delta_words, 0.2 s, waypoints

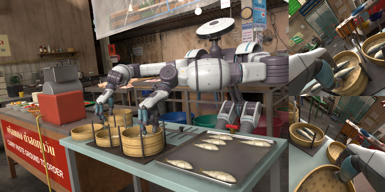R -256 311 1326, 1 100 0, -71 1 -71, 18, tips 22 39 154, 30 77 154, 6 77 154. L -9 291 938, -7 98 -16, 71 16 69, 20, tips 22 -30 153, 23 -87 155, 9 -54 91. Base. Camera 379, -2 15 99, 99 11 0

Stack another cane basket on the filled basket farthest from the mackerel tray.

R right 0 open 1t500500500i500500500m500500500 L up 20 open 1t500500500i500500500m500499501 B500500500
